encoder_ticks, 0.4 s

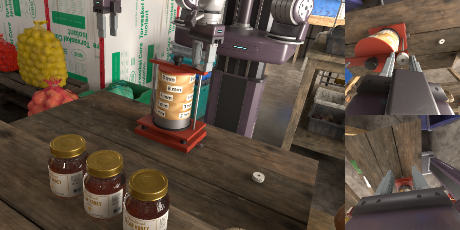R joints 39 10 21 116 0 33 -129, 304 -388 1057, 0 0 -100, -100 0 0, 50. L joints -31 3 42 101 1 34 -168, 337 18 1030, -1 0 -100, 32 95 0, 41. Torso joints 790. Base. Camera 1095 343 1241, -80 -43 -42, -51 86 9
2494,2158,2286,3372,2046,2427,581,50,1692,2086,2521,3199,2056,2437,134,41,790,0,0,2048

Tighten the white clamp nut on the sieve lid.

2494,2158,2286,3372,2046,2427,581,50,1694,2085,2521,3202,2060,2434,195,41,790,0,0,2048
